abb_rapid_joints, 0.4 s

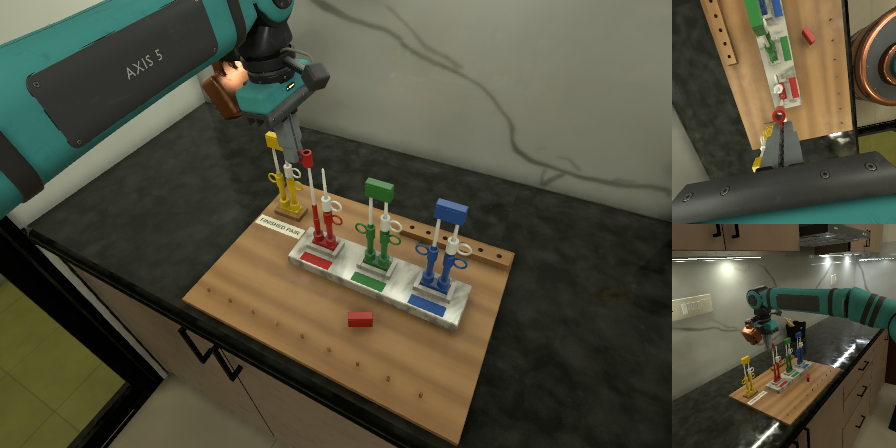R joints 14 11 77 -6 92 -88, 741 -191 240, -3 -10 -99, -96 28 1, 3. Camera 286 -381 587, 66 19 -72, 22 -97 -6
MoveAbsJ [13.9,11.1,77.2,-5.8,92.1,-87.7], vmax, fine, tool0;
g_MoveTo 3.0;

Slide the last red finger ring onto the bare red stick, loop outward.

MoveAbsJ [13.9,10.7,84.7,-5.8,84.9,-87.0], vmax, fine, tool0;
g_MoveTo 0.0;
